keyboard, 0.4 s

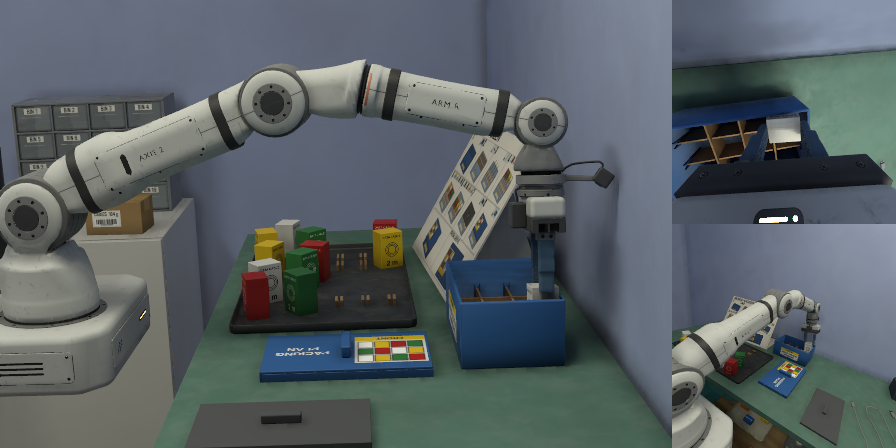R 276 407 1400, -1 99 -14, -2 -14 -99, 45. Base. Camera 520, -1 22 98, 100 4 0

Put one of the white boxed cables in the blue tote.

> f25 s3 i2 x10
